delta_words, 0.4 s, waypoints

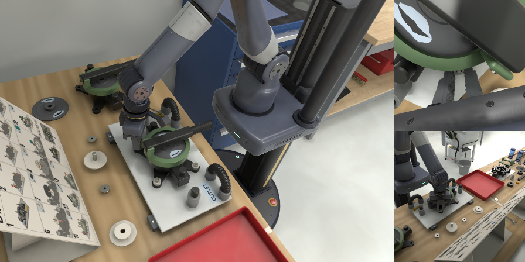R -86 706 574, 1 100 -1, -12 0 -99, 17. Base. Camera 740, 10 74 67, 99 -13 0

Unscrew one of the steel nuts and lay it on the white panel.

R down 1 tipaway 1 cw 53
